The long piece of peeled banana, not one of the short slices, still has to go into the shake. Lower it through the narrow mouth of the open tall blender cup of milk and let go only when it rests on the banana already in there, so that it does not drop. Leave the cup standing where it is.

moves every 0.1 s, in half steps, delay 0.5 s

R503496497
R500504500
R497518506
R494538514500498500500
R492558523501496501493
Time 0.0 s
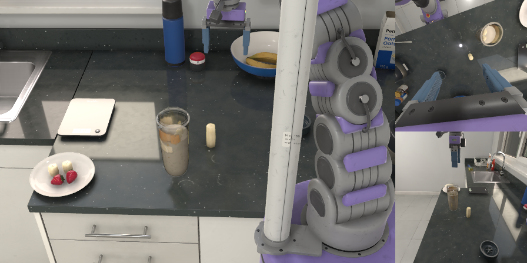C538 R519676556500600500401500516094e540592505

R490574527501494501500
R489586528500492500485
R485590533500490500500
R486590534501490501479
R487590533501490501500
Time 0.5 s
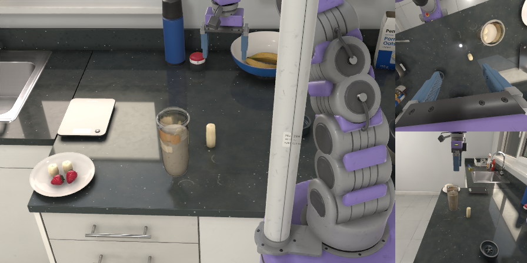C538 R517682559501600500401500515090e539595508

R486588534501490501481
R487588533501492501500
R489592528503492500494
R490592521503492500500
R492588517
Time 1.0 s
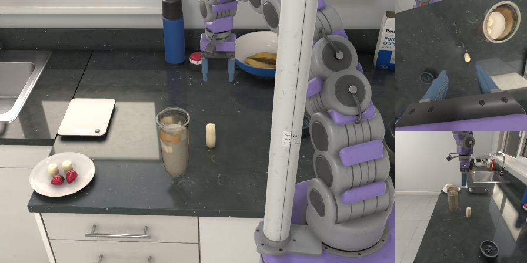C538 R513707568500600500400500507059e534611521

R497576511501498501500
R501562504
R501546501
R500528500
R503514497
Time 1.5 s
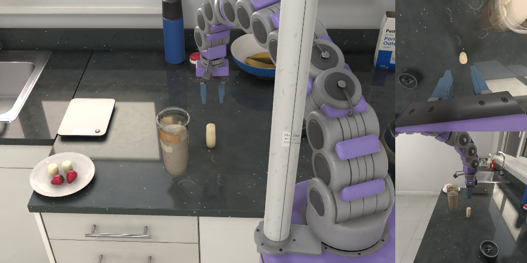C538 R509733577500600500400500499042e530632533

hold
hold
hold
hold
hold
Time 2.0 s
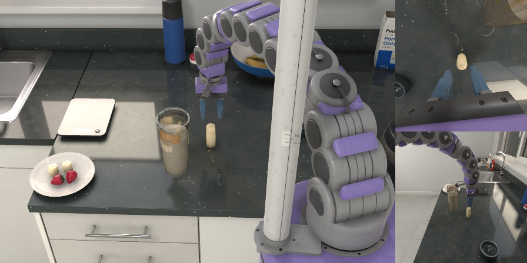C538 R508747579500600500400500498042e529645538

hold
R501494496
R503494494
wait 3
R499506499
R496516501
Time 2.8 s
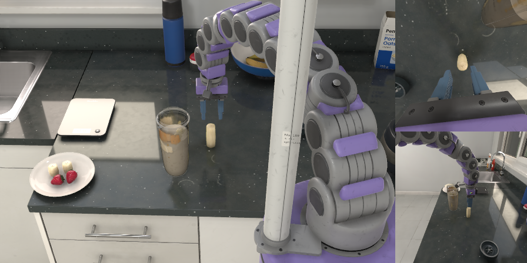C538 R509747578500600500400500498042e529645538

R496530501
R499538499500500500497
R500534497
R500526497501500501497
R501520496
R503516497500500500497
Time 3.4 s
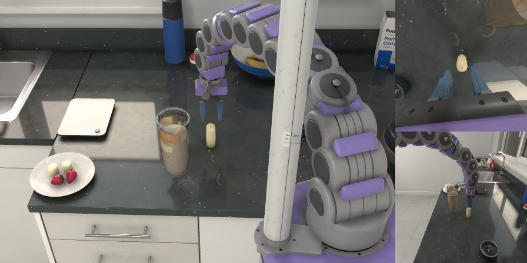C538 R508749579500600500400500498042e529647538

R501508499
hold
R501496496501500501497
hold
R501498499500500500497
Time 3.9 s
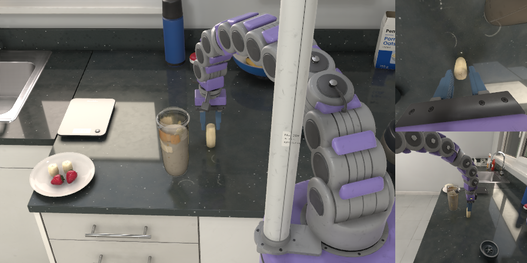C538 R507759579500600500400500498036e528654540

R501498499
hold
R503498497500500500497
hold
R501498499500500500496
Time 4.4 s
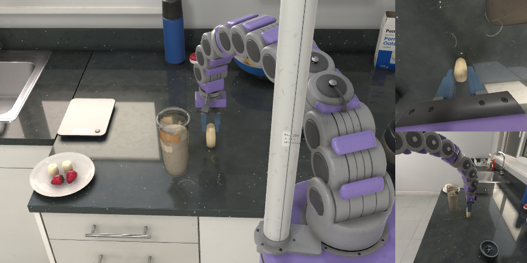C538 R507760579499600500400499499030e528655540

R501498499500500500509
hold
hold
hold
hold
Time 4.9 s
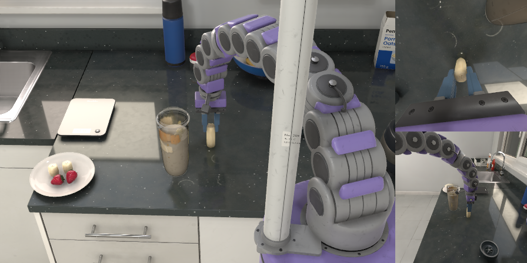C538 R508760579500600500400500499026e528655540

R500484497
R500466497
R503444497
R503428497
R501412499
R501402499
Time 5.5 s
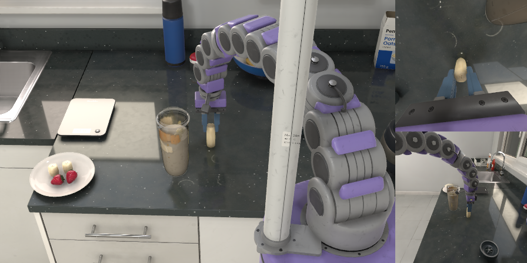C538 R508760579500600500400500499027e528656540

R501398499
R499396499
R496400490499500499500
R491402486499500496500
R482406473497500494500
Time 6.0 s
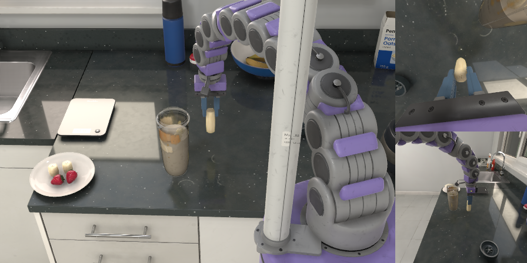C538 R508742578500600500400500498027e529643537

R469414463497500494500
R456428451497500494500
R447444439497500494500
R442464431499500493500
R438482427497500492500
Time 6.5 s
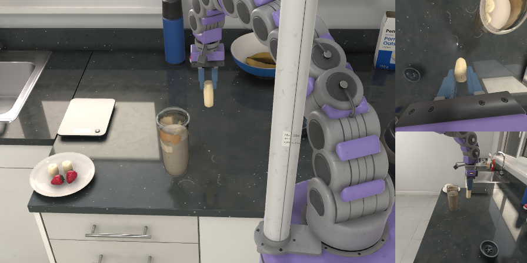C538 R506715576502600500400502498027e529625530

R442494431
R449500441497500497500
R463500455
R477500469499500499500
R491498483
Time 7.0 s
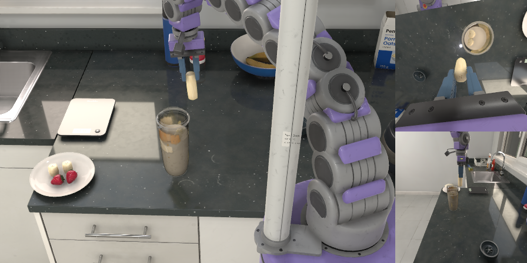C538 R492701561507600498400507499027e520615519

hold
hold
hold
R503512500
R503528500
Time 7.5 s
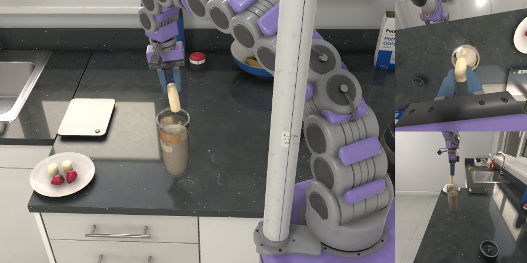C538 R481701549511599497401511498027e510615510

R504546499
R504556499501500501500
R503554497
R503544497
R503536497
R501530499
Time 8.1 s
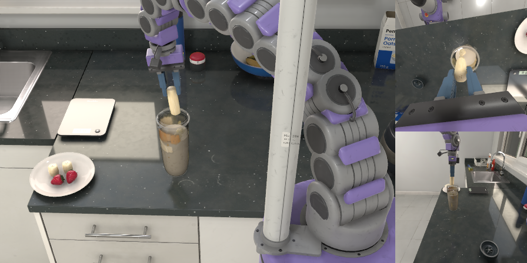C538 R481705549511599496401511498027e509617511

R503528497
R503528497
R501528496
R500528497
R501528499
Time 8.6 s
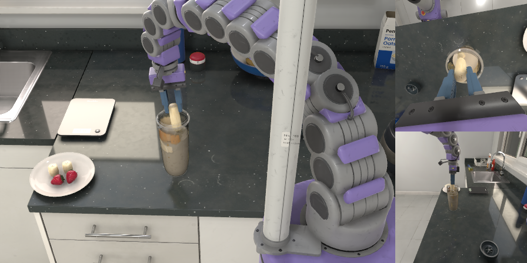C538 R481720549510599497401510498027e507625513

R503528497
R503524497
R501520496
R503514497
R503510497
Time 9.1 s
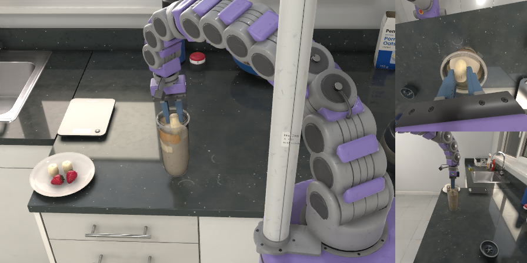C538 R481728549510599497401510498027e506630514

R501504499
hold
hold
hold
R503498497501500499510
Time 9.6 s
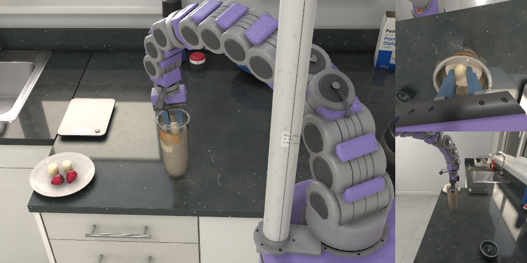C538 R481736549510599497401510498027e505635516

R503498497501500499508
hold
hold
R501490499
R501480499
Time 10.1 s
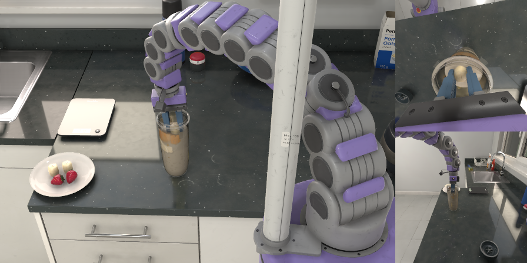C538 R481737549510599497401510498027e505636516

R503466497
R501454496
R501446496
R501440496
R501430499499500501504
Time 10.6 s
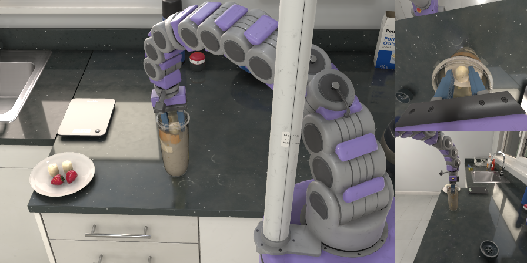C538 R481736549511599497401511499035e505636516

R501418499
R503414497500500500528
R500416497
R503432497499500499522
R503450500
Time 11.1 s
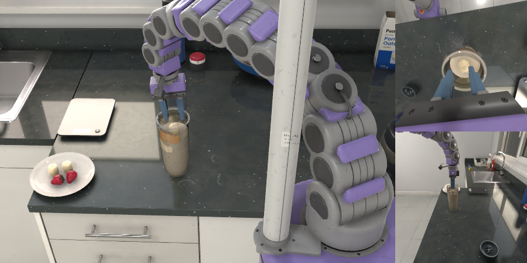C538 R481724549511599497401511499035e506627513

R501468499
hold
hold
hold
hold
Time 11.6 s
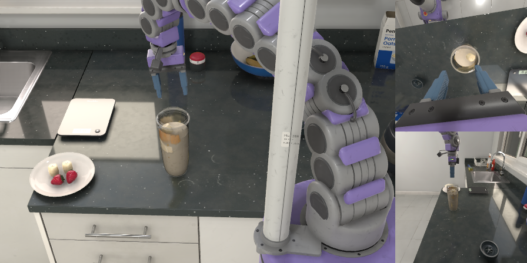C538 R481703549510599498401510498065e510615510

R503496497
hold
hold
hold
hold
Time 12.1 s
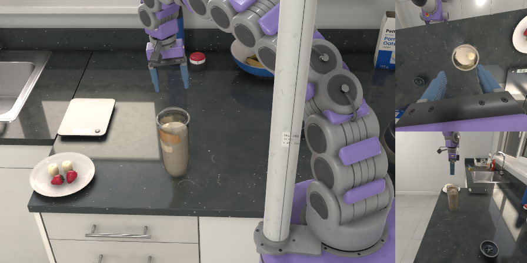C538 R481699549510599497401510498069e510614509

hold
hold
hold
hold
hold
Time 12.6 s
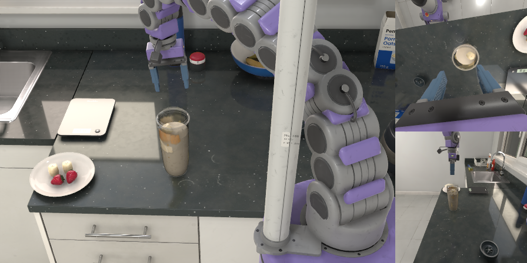C538 R481699549510599497401510498069e510614509

hold
hold
hold
hold
hold
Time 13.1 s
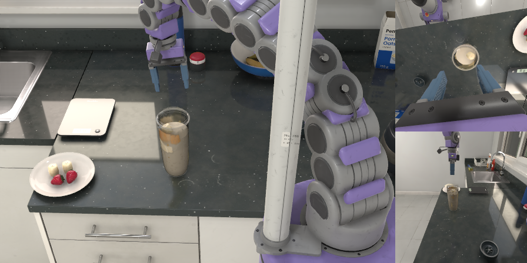C538 R481699549510599497401510498069e510614509

hold
hold
hold
hold
hold
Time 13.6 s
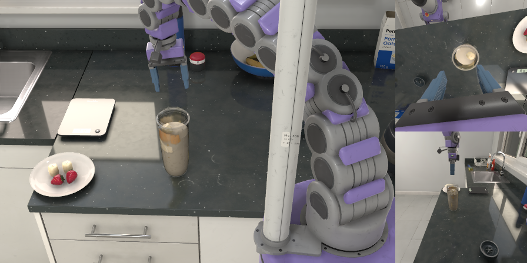C538 R481699549510599497401510498069e510614509

done
